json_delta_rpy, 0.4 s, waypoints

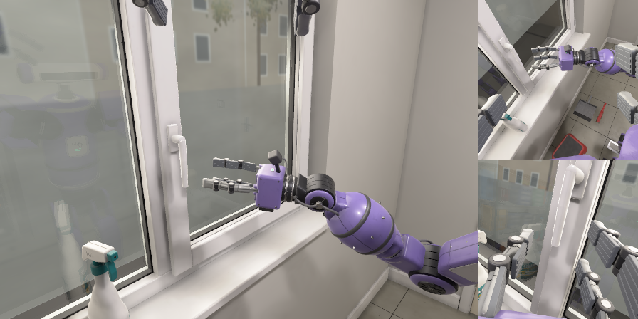R 652 -37 1276, 84 53 8, 54 -84 0, 63. L 365 172 1584, 49 -68 -55, -80 -60 4, 128. Camera 127 396 1527, 68 -67 -29, -71 -71 -2

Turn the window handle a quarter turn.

{"right": {"position": {"x": 52.3, "y": 34.6, "z": 5.0}, "rotation": {"roll": 0.3, "pitch": -0.5, "yaw": -2.1}, "grip": 0.39}, "left": {"position": {"x": 0.5, "y": 0.7, "z": -0.3}}}
